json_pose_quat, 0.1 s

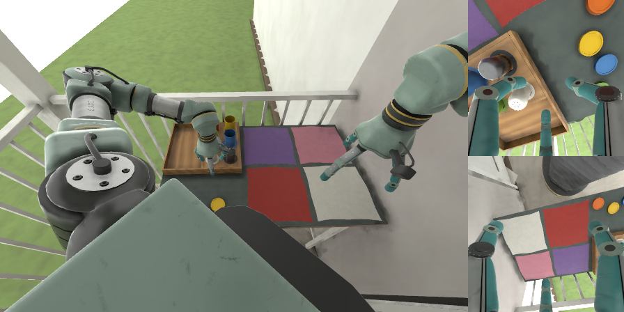R 452 -12 341, 0 0 -100, 0 100 0, 142, tips 0 -82 147, 71 41 147, -71 41 147. L 328 386 118, 0 0 -100, -69 -73 0, 73, tips 0 45 146, 38 -22 146, -39 -22 147. Base. Head 41 53. Camera 79 50 703, 45 40 -80, 66 -75 0
{"right": {"position": [0.452, -0.012, 0.341], "rotation": [0.002, -0.002, -1.000, 0.000], "gripper": 0.142, "thumb": [0.000, -0.082, 0.147], "index": [0.071, 0.041, 0.147], "middle": [-0.071, 0.041, 0.147]}, "left": {"position": [0.328, 0.386, 0.118], "rotation": [0.001, -0.929, 0.371, -0.001], "gripper": 0.073, "thumb": [0.000, 0.045, 0.146], "index": [0.038, -0.022, 0.146], "middle": [-0.039, -0.022, 0.147]}, "base": [0.000, 0.000, 0.000], "head": [0.719, 0.921]}

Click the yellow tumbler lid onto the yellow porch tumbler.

{"right": {"position": [0.453, -0.012, 0.341], "rotation": [0.001, -0.002, -1.000, 0.000]}, "left": {"position": [0.299, 0.350, 0.103], "rotation": [0.000, -0.916, 0.400, -0.001], "gripper": 0.074, "thumb": [0.000, 0.045, 0.147], "index": [0.039, -0.022, 0.146], "middle": [-0.039, -0.023, 0.147]}, "head": [0.717, 0.920]}
